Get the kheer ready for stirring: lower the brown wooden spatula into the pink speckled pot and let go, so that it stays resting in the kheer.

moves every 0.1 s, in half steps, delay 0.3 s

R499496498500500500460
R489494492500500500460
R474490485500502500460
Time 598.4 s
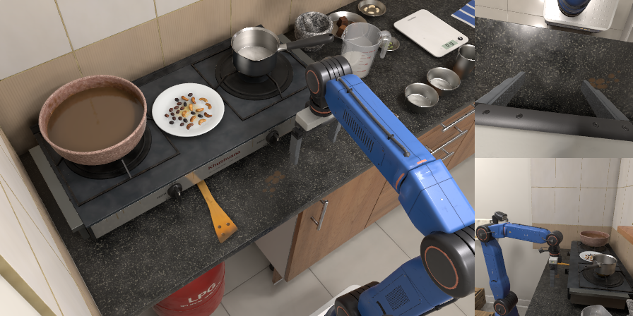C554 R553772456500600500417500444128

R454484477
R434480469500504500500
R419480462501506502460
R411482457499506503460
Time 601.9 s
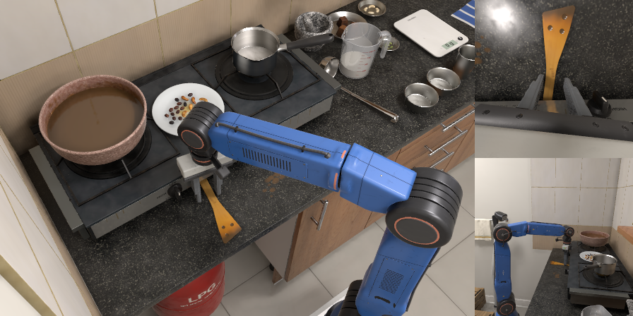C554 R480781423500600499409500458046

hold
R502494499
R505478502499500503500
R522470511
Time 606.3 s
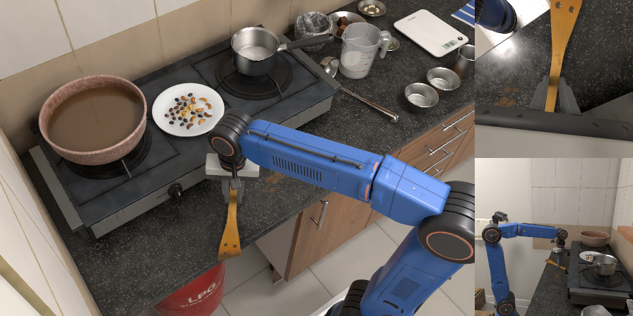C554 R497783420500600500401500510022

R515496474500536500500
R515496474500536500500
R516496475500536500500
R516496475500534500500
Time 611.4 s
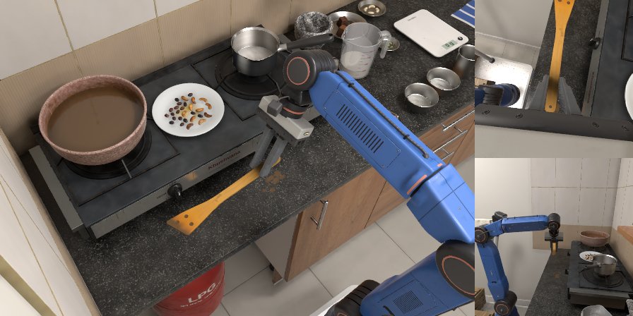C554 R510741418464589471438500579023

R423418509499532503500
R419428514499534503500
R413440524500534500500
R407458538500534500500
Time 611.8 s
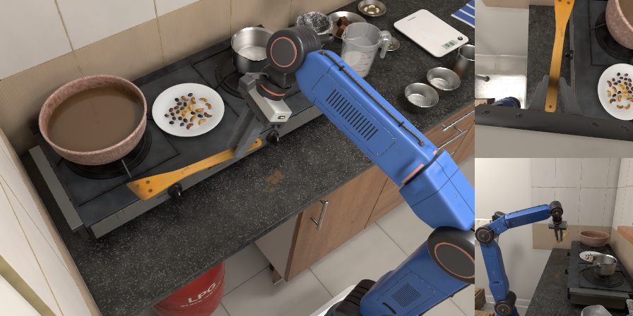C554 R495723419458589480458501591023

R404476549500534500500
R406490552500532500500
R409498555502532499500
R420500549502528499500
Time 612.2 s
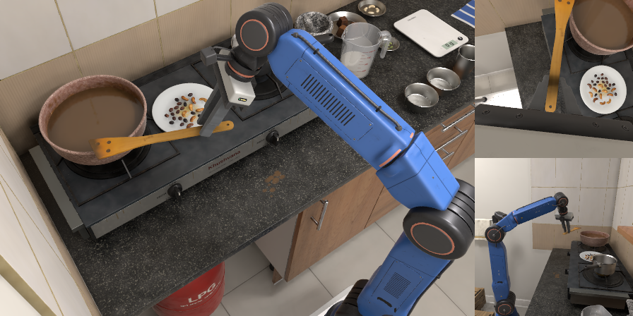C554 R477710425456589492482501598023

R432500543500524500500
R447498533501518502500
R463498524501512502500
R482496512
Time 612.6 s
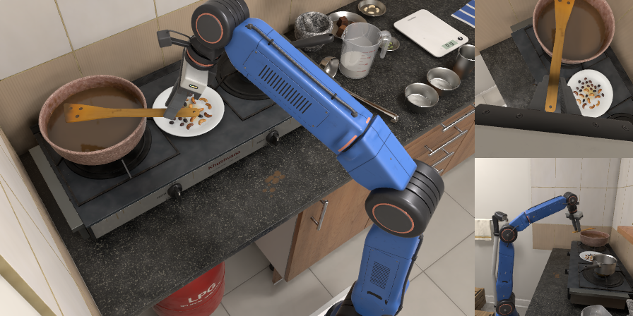C554 R458710437457590502506501600023

R495496503500502500500
R501496497
hold
hold
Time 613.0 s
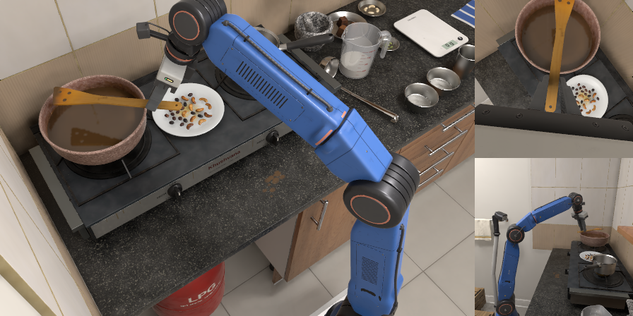C554 R449710443457590506515501599023

hold
R499504498499500494500
R499512498500500487500
R495522498498500483500
R496520497497500481500
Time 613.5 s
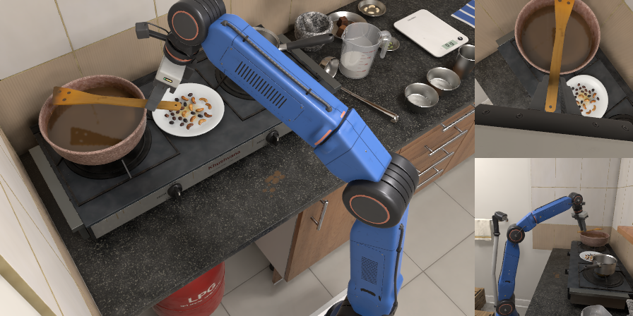C554 R449710443457590506516501599023

R497522499497500481500
R499518498499500485500
R499516498499500489500
R501512497498500492500
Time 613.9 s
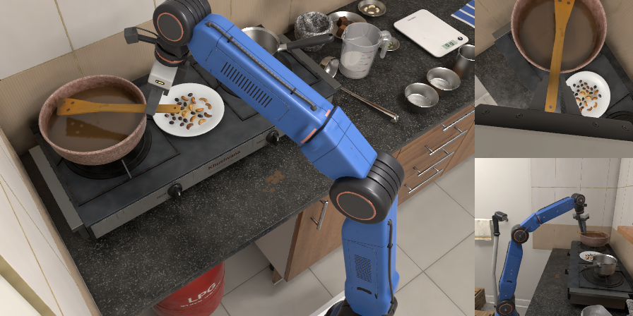C554 R448715443468595505516500599023

R501508497499500494500
hold
hold
hold
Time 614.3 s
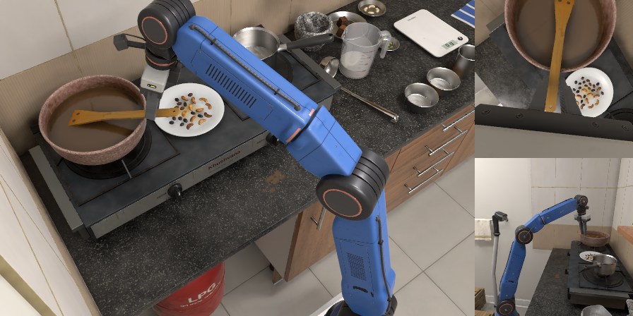C554 R448719443477597503516500599023

R502496499500500500540
R502496499500500500540
R501496497500500500540
R501496497500500500540
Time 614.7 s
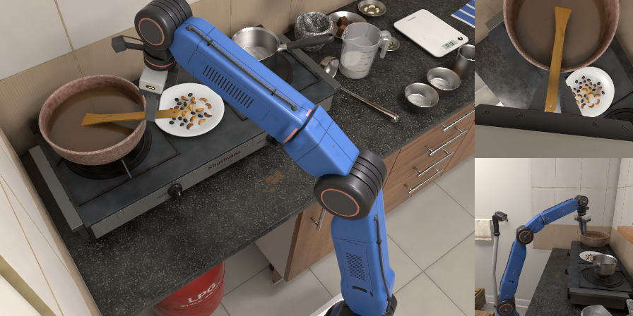C554 R448719442478598503516500599023

R502496499500500500533
hold
hold
hold
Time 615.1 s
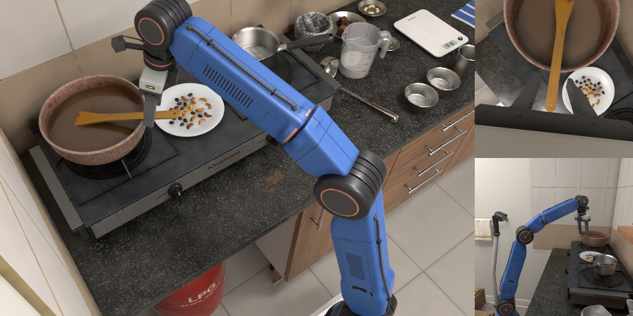C554 R448719442478598503516500599063

R504488498502500504500
R510474497502500508500
R524458494503500514500
R538446491503500519500
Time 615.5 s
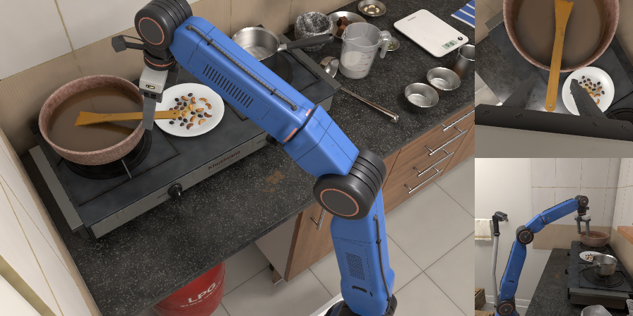C554 R448719443478598503516500599077

R557440488504500525500
R573452488504500529500
R583460485504500529500
R582464484504500529500
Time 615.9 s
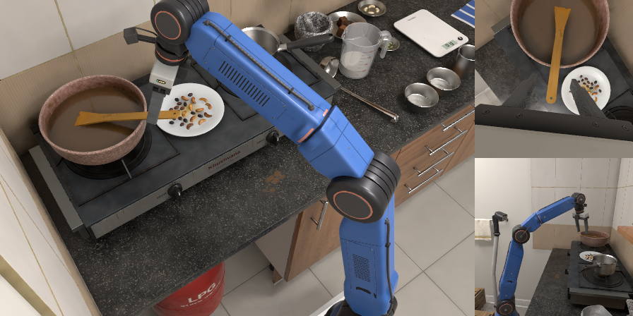C554 R453712442469595505516500599077

R572468487505500527500
R564470489505500522500
R551478489504500516500
R540482490502500512500
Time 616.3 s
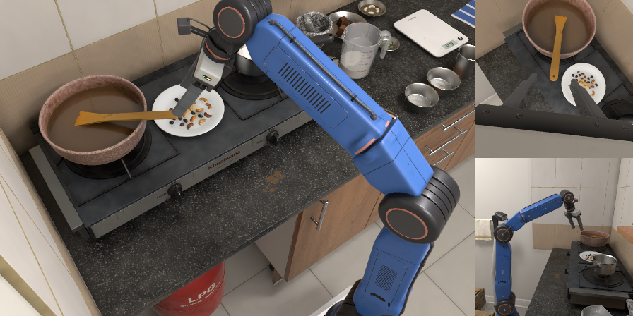C554 R469703439449586508516501599077

R524486494502500508500
R512492496
hold
hold
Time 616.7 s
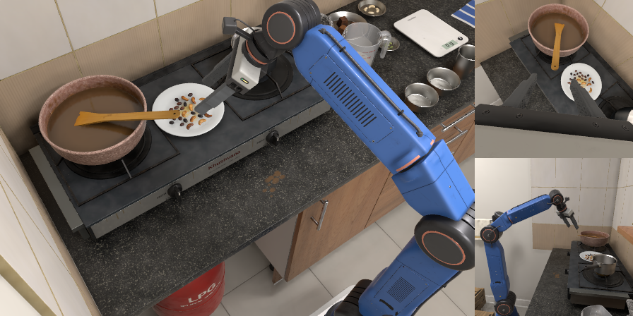C554 R481699437438578510516500599077

hold
hold
hold
R498496496
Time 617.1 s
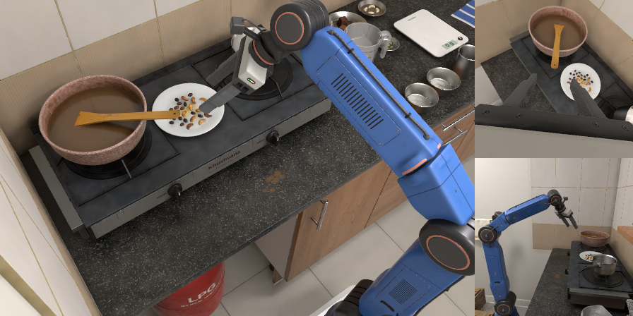C554 R482698437437577510516500599077

hold
hold
hold
hold
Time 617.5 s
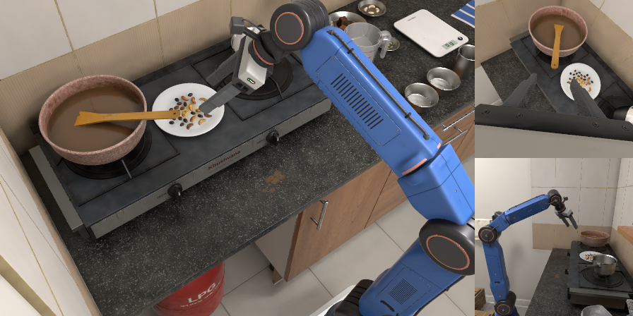C554 R482698437437577510516500599077

hold
hold
hold
hold
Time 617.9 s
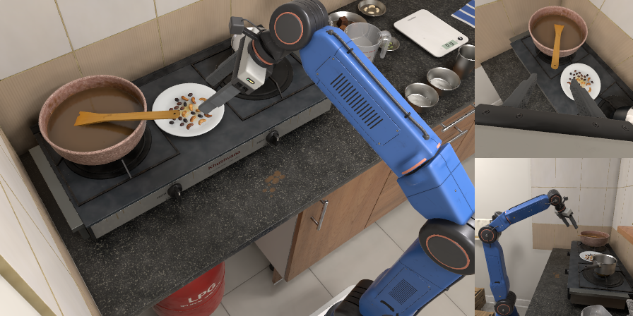C554 R482698437437577510516500599077

hold
hold
hold
hold
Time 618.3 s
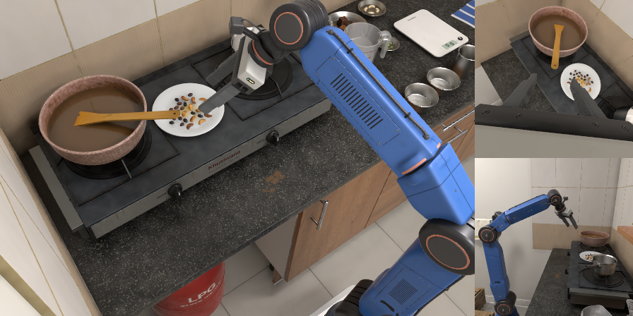C554 R482698437437577510516500599077

hold
hold
hold
hold
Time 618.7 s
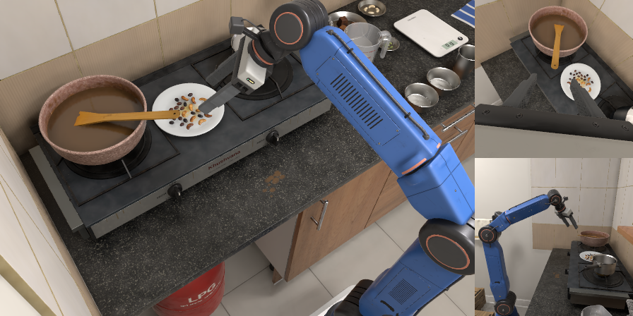C554 R482698437437577510516500599077

hold
hold
hold
hold
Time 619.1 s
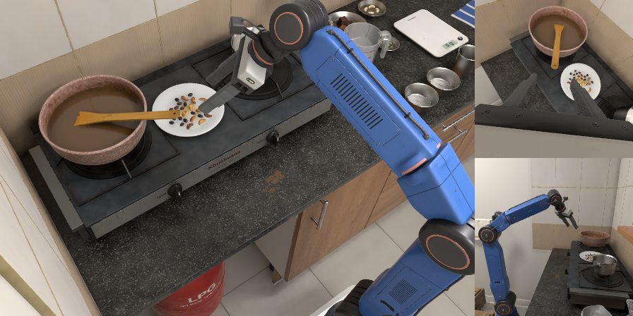C554 R482698437437577510516500599077

done
